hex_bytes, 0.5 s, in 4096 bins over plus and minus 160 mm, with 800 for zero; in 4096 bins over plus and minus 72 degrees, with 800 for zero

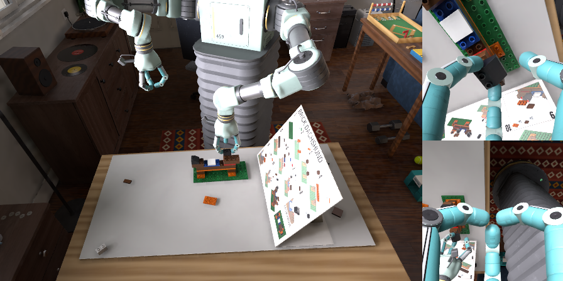R -252 565 915, 0 100 0, 46 0 89, 10, tips 0 -13 133, 11 7 133, -11 6 133. L 20 771 777, 0 100 0, -4 0 100, 44, tips 0 43 146, 21 -9 150, -21 -9 150. Base. Camera 906, -4 68 73, 100 5 0

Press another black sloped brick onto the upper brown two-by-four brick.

800800800800800800EDE80080080080080080080080080080C7FE86A82A7E67FACCA800800800800800800800800800800800800
